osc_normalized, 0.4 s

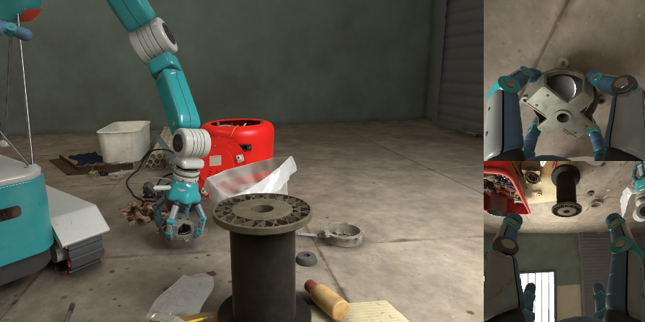R 432 -10 422, 49 68 -54, -32 72 61, 126, tips 0 -73 123, 72 0 123, 0 73 123, -72 0 123. L 275 378 42, -19 -13 -97, -84 -49 23, 78, tips 0 44 122, 46 0 123, 0 -47 122, -45 0 122. Camera 989 -177 413, -65 72 -23, 75 66 -3

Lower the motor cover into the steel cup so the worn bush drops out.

[0.000, 0.000, 0.000, 0.000, 0.000, 0.000, -1.00, 0.000, 0.000, 0.000, 0.000, 0.000, 0.000, 0.000, 0.000, 0.000, 0.000, 0.000, 0.000, -0.032, -0.015, -0.012, 0.000, 0.000, 0.000, -0.01, 0.000, 0.000, 0.000, 0.000, 0.000, 0.000, 0.000, 0.000, 0.000, 0.000, 0.000, 0.000]
